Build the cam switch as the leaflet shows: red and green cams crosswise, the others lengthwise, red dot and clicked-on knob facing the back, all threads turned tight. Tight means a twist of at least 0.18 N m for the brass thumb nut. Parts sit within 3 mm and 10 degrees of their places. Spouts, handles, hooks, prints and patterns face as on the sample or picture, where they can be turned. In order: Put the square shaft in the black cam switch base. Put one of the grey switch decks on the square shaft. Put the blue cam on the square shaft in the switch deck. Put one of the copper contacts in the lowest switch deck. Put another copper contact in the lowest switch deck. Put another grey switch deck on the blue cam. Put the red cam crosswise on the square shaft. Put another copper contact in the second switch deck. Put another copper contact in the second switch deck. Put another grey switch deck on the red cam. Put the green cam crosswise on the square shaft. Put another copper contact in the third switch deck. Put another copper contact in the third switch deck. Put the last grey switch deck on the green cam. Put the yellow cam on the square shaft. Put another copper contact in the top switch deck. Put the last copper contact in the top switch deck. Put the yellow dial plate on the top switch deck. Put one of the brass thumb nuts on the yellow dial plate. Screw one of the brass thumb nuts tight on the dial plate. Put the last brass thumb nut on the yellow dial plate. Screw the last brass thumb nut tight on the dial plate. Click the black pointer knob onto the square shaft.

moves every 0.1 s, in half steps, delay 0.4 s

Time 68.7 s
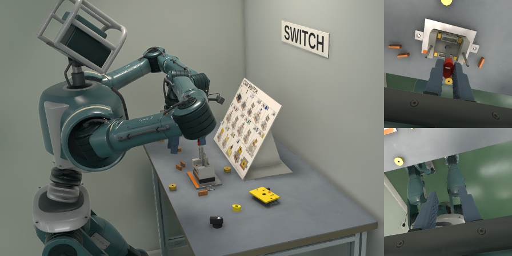C520 R472643585483598495525499403033e492592513 L494659638500600500527500404016e455596702

L500514500
L500518500
L499526498
L500536500
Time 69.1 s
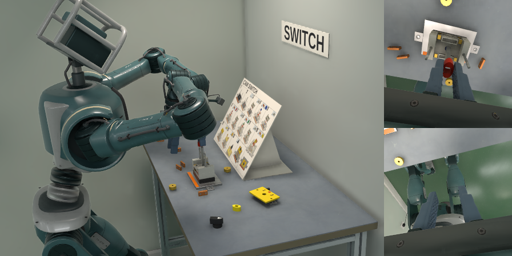C520 R472643585483598495525499403033e492592513 L494660639501600500526500403016e455597702

L500544500
L500548500
L502548499
L500546500e505516496
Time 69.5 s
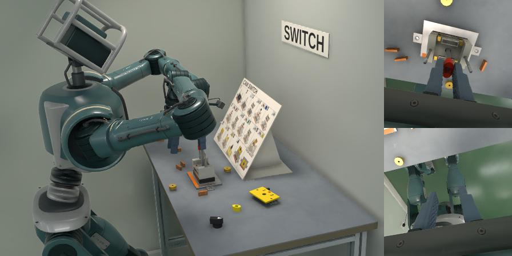C520 R472643584483598495525499403033e492592513 L495664639501600500526500403016e456599702

L500540500
L500526500
L500516500
L500510500
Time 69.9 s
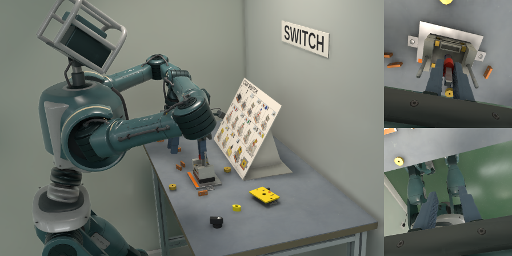C520 R472643585483599495525499403033e492592513 L495674639501600500526500403016e457604702

L500508500
hold
hold
hold
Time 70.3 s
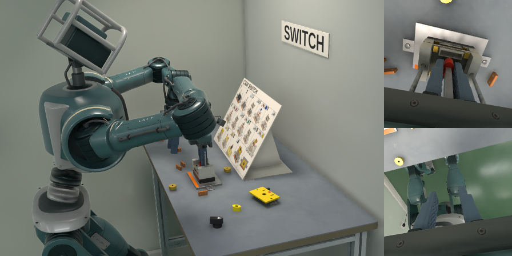C520 R472643585483599495525499403033e492592513 L495680639501600500526500403016e458606701

hold
L500502500500500500510
L500502500500500500507
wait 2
L500492500
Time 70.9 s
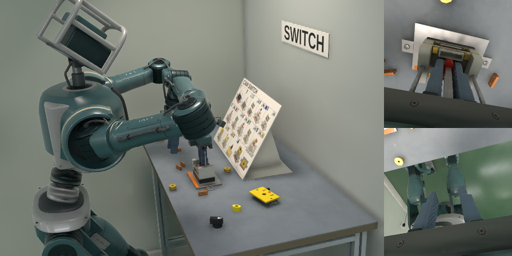C520 R472643585483599495525499403033e492592513 L495681639501600500526500403016e458607701

L500478500
L500454500
L500426500
L498410501
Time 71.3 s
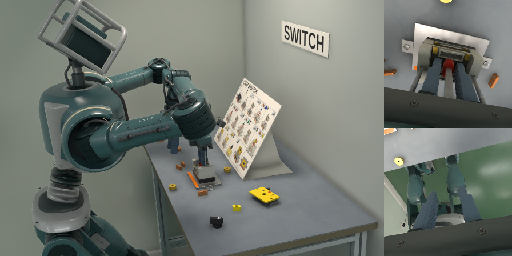C520 R472643585483598495525499403033e492592513 L495681639501600500526500403023e458607701

L491406505e481448508
L475424514500498500523
L453448525500494500500
L432476537501492502500
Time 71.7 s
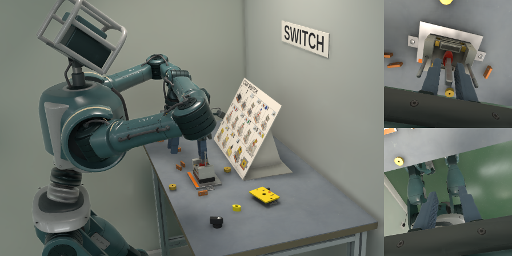C520 R472643585483598495525499403033e492592513 L495669639501600500526500403023e457603702

L415498551501490502500
L418520561501488502500
L439540567501486502500e433522556
L468564573501486502500e438532550
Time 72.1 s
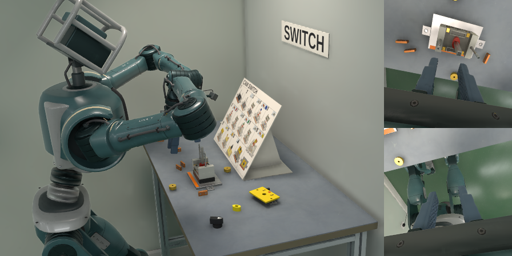C520 R472643584483598495525499403033e492592513 L487656642502600500528500404038e451595706

L496584576500488500500e451546538
L510594572502490501500e465548529
L514592559502490501500e479542519
L510576539e490532509
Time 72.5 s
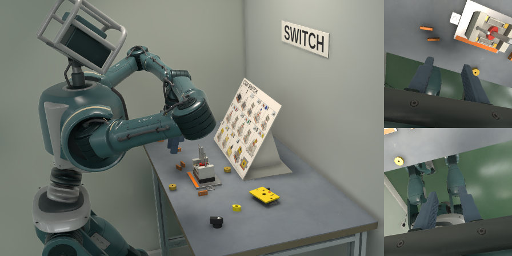C520 R472643585483598495525499403033e492592513 L473661655501600500537500407046e438597718

L506556519
L502530506
L500512500
hold
